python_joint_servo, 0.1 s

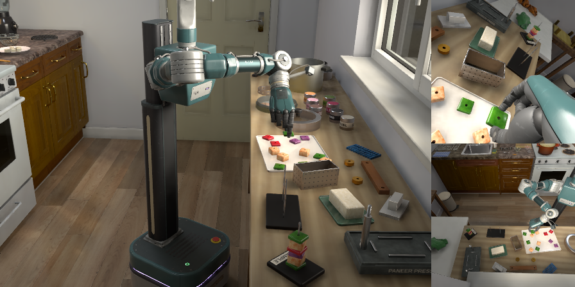R joints 112 37 -104 105 72 -101 122, 565 -146 972, 9 5 -99, 54 -84 0, 15, tips 15 25 124, 15 66 125, 6 45 62, -10 42 56, -22 42 51. Torso joints 587. Base. Camera 1142 -1424 1500, -51 77 -38, 83 56 1
arm.servo_j([1.948, 0.654, -1.813, 1.837, 1.253, -1.757, 2.131])
arm.gripper.move(0.015)
arm.move_thumb(0.015, 0.025, 0.124)
arm.move_index(0.015, 0.066, 0.125)
arm.move_middle(0.006, 0.045, 0.062)
arm.move_ring(-0.010, 0.042, 0.056)
arm.move_little(-0.022, 0.042, 0.051)
torso.move(0.587)
base.move(0.000, 0.000, 0.000)

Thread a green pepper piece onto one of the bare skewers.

arm.servo_j([1.980, 0.744, -1.828, 1.767, 1.229, -1.722, 1.986])
arm.gripper.move(0.000)
arm.move_thumb(0.016, 0.037, 0.122)
arm.move_index(0.017, 0.056, 0.123)
arm.move_ring(-0.011, 0.042, 0.057)
arm.move_little(-0.021, 0.041, 0.051)
